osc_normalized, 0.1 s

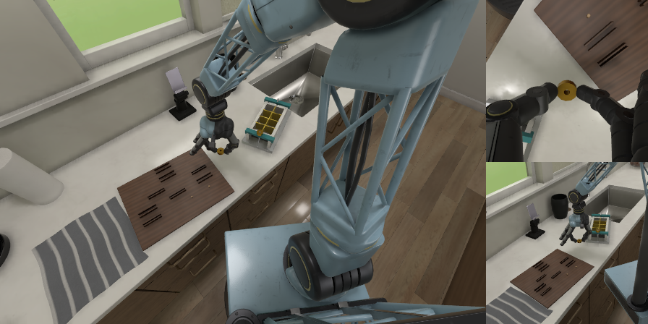R 495 232 1050, 0 1 -100, 24 97 1, 24, tips 0 -25 175, 30 106 172, 0 23 177, -30 107 171. Camera 11 196 1676, 55 -6 -83, -11 -99 0

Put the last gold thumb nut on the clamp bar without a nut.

[0.117, -0.112, 0.005, -0.002, -0.006, 0.184, 0.87, 0.000, 0.000, 0.000, 0.000, 0.000, 0.000, 0.000, 0.000, 0.000, 0.000, 0.000, 0.000]
